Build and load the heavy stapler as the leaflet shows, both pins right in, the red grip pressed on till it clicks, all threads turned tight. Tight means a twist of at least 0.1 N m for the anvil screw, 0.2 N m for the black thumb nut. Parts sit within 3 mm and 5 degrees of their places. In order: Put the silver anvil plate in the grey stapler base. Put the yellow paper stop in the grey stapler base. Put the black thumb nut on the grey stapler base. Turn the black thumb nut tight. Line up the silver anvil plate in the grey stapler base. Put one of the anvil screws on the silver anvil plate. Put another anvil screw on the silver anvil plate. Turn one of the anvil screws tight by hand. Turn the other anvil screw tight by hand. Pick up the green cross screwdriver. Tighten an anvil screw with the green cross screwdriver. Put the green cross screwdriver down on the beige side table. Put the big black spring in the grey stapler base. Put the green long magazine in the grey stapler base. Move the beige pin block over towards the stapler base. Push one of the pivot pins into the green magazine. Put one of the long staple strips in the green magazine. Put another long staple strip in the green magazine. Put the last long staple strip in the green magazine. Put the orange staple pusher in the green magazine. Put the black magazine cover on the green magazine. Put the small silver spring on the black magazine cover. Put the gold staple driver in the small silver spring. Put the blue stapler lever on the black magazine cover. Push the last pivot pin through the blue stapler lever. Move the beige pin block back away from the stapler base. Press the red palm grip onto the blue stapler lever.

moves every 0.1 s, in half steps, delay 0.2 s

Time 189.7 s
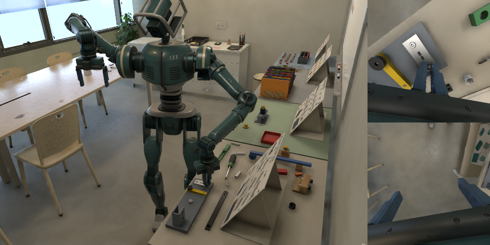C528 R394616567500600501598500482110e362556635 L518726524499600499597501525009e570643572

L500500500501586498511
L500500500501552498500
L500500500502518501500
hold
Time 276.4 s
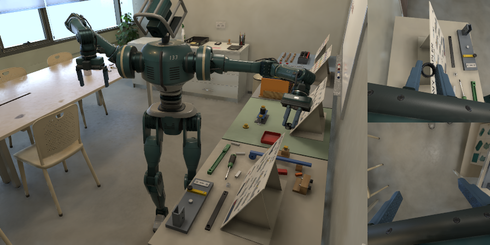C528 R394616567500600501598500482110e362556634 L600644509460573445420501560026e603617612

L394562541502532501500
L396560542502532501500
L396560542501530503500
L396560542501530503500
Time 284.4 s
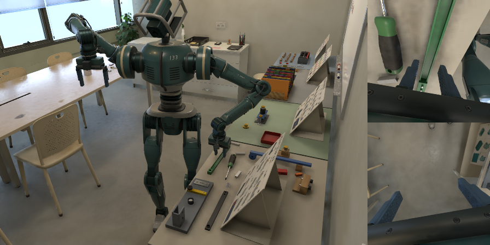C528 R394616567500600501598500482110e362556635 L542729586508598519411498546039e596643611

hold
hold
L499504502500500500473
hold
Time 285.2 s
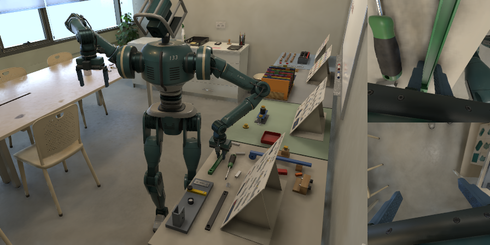C528 R394616567500600501598500482110e362556634 L543733586509598518411499546021e595645611

hold
hold
L494476492501510504500
L488450477502524507500
L479434453499546510500
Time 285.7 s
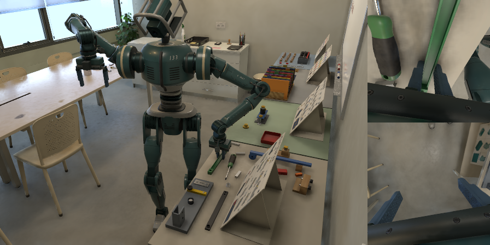C528 R394616567500600501598500482110e362556635 L542733587508598519412498547021e595645611

L472432438497566516500
L468430431495574515500
L466432430496576513500
L465434432496576513500
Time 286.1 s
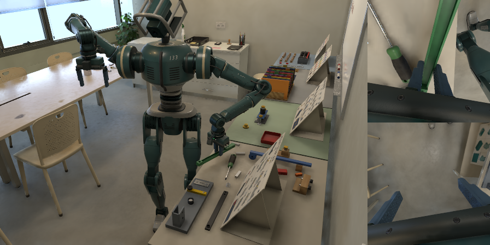C528 R394616567500600501598500482110e362556635 L538718575506599514438492578021e596642607

L466438430494576513500
L466446430492576510500
L466456430493576508500
L465466432493576508500
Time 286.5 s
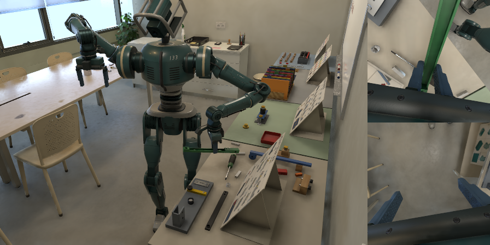C528 R394616567500600501598500482110e362556635 L530704560502600507492493599021e592642599

L465474432491576508500
L466484430490576505500
L466494430489576503500
L465506432489576503500
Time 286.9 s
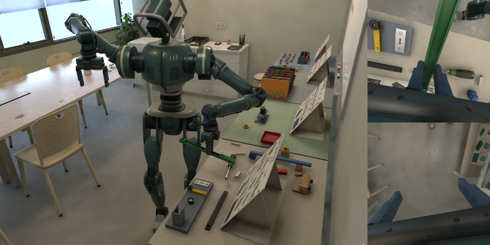C528 R394616567500600501598500482110e362556635 L523698547499600501542499591021e586644589

L465516432489576501500
L465524432488576498500
L465532432486576498500
L465536432486576498500
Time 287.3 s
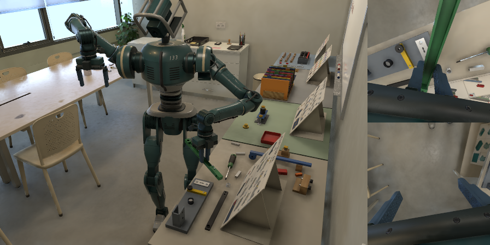C528 R394616567500600501598500482110e362556635 L515699529496600493589507546021e578646580

L465536432486576498500
L467538433485576495500
L470540438484572493500
L479542460489546494500
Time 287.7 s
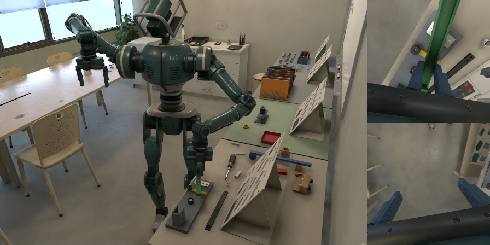C528 R394616567500600501598500482110e362556635 L507708514492599487599506488021e568647573

L490540480494520498500
L497528495
hold
hold
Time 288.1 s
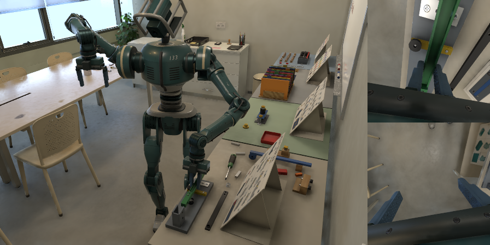C528 R394616567500600501598500482110e362556635 L503716507491598482591501460021e561649569

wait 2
L497502497
L496504494499502502500
L494504494
L494502492
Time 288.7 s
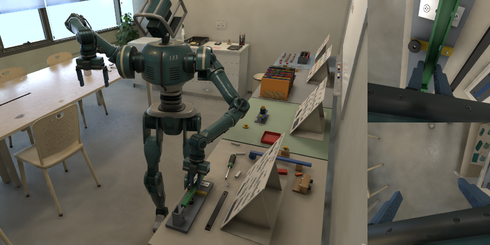C528 R394616567500600501598500482110e362556635 L503717506491598482591501459021e560650569

L495500490
L497500491
L497502491
L495502490
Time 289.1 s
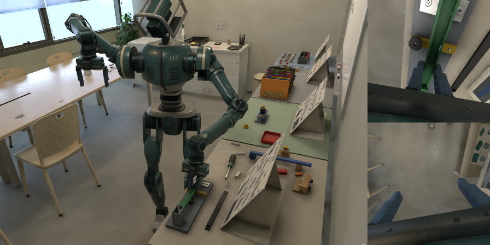C528 R394616567500600501598500482110e362556635 L502718505490598482591502458021e558650569

L495502490
L496502492
L496502492
L495500490
